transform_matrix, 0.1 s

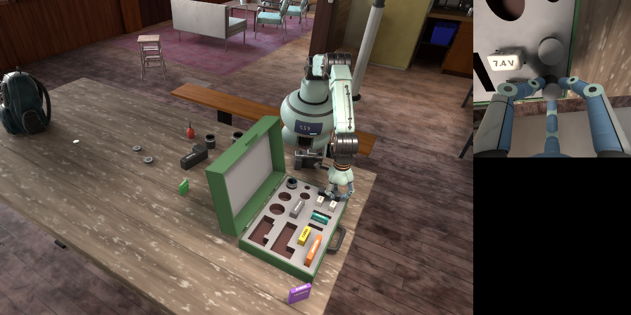R 603 131 76, -8 9 -99, -67 74 13, 25, tips 0 -21 146, 17 9 147, -19 11 146. Base. Camera 1558 -65 921, -78 -17 -60, -23 97 1
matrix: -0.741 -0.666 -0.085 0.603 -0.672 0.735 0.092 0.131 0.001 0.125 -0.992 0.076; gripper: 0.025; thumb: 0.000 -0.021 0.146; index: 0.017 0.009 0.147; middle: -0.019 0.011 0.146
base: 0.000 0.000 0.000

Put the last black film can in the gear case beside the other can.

matrix: -0.741 -0.666 -0.085 0.603 -0.672 0.735 0.092 0.131 0.001 0.125 -0.992 0.071; gripper: 0.011; thumb: 0.000 -0.013 0.143; index: 0.009 0.005 0.143; middle: -0.010 0.005 0.142
